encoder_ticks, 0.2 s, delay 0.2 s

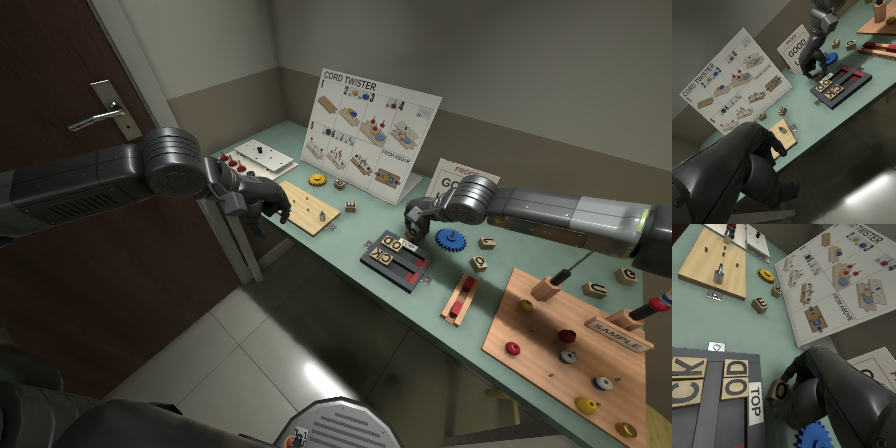R joints 94 30 -109 89 -113 41 -138, 562 -67 26, 0 0 -100, 86 51 0, 15, tips 15 26 124, 15 68 125, 6 43 73, -10 40 65, -21 39 58. L joints 93 76 -86 130 77 -61 29, 397 241 144, 0 0 -100, -88 48 0, 24, tips 16 -20 124, 16 -73 125, 6 -43 74, -10 -40 66, -21 -39 59. Torso joints 307. Base. Head 14 45. Camera 86 21 525, 66 17 -73, 25 -97 -1
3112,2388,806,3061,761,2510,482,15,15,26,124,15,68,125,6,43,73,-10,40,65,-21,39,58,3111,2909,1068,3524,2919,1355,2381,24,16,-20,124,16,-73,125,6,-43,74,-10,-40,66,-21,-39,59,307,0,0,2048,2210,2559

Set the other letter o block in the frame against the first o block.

3185,2389,810,3113,776,2597,585,0,17,46,118,18,48,119,6,43,69,-10,40,61,-20,39,54,3114,2910,1071,3525,2923,1352,2381,24,16,-20,124,15,-73,125,6,-43,74,-10,-40,66,-21,-39,59,305,0,0,2048,2208,2559
